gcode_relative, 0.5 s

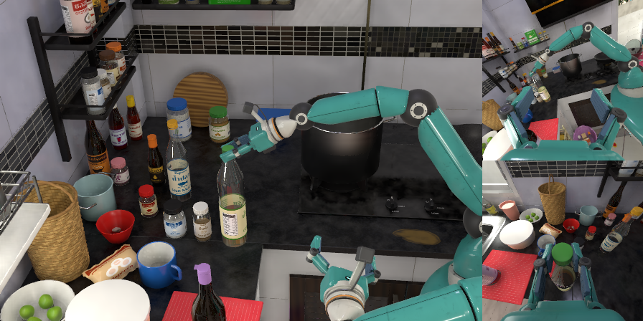R 735 -308 364, 88 7 -47, 9 -100 0, 31. L 435 187 483, 0 -100 -7, -93 2 -36, 96. Camera 485 1043 1267, 13 -82 -56, -99 -13 -4

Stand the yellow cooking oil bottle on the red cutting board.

T1 G91 G1 X17.7 Y123.2 Z0.3 A0.0 B-0.1 C10.9 S0.0
